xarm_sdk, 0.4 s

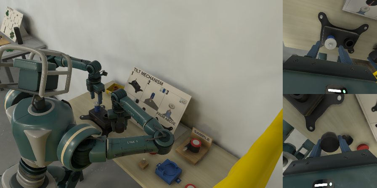R 332 -141 83, 0 0 -100, 84 -55 0, 51. L 379 85 129, -1 0 -100, -10 -100 0, 60. Base. Camera -284 -748 926, 64 50 -58, 64 -77 5
right.set_servo_cartesian([332.0, -141.4, 83.3, -179.9, -0.2, 56.7])
right.set_gripper_position(393)
left.set_servo_cartesian([378.5, 84.8, 129.3, 180.0, 0.4, -5.6])
left.set_gripper_position(462)
base.move(0.0, 0.0, 0.0)

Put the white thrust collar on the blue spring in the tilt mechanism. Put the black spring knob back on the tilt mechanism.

right.set_servo_cartesian([342.3, -90.4, 148.7, -179.9, -0.1, 65.0])
right.set_gripper_position(317)
left.set_servo_cartesian([393.5, 154.5, 156.2, 180.0, 0.4, -5.6])
base.move(-0.1, -0.1, 0.0)
